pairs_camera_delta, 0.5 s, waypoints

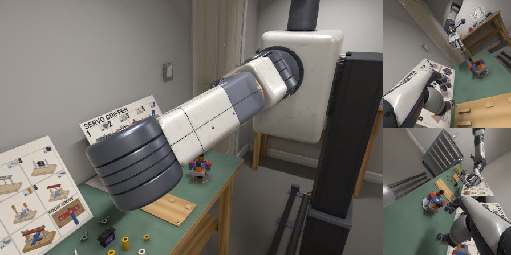R 59 31 1070, -21 91 37, -39 27 -88, 60, tips 15 9 124, 24 84 125, 6 85 125, -10 41 66, -21 39 60. L -140 120 824, 10 68 72, -21 72 -66, 30, tips 15 -24 125, 23 -69 126, 7 -69 125, -10 -41 66, -21 -39 60. Base. Camera 596, -1 -92 -39

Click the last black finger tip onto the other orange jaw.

R: position x=+19 y=-43 z=+66 rotation rx=-10.2 ry=+12.4 rz=+5.2 grip=+1 thumb thumb_x=+0 thumb_y=+0 thumb_z=+0 index index_x=+0 index_y=+0 index_z=+0 middle middle_x=+0 middle_y=+0 middle_z=+0 ring ring_x=+0 ring_y=+0 ring_z=+0 little little_x=+0 little_y=+0 little_z=+0 | L: position x=+0 y=+0 z=+0 grip=-1 thumb thumb_x=+1 thumb_y=+1 thumb_z=+0 ring ring_x=+0 ring_y=+0 ring_z=+0 little little_x=+0 little_y=+0 little_z=-1 | base forward=+0 left=+0 turn_left=+0.0
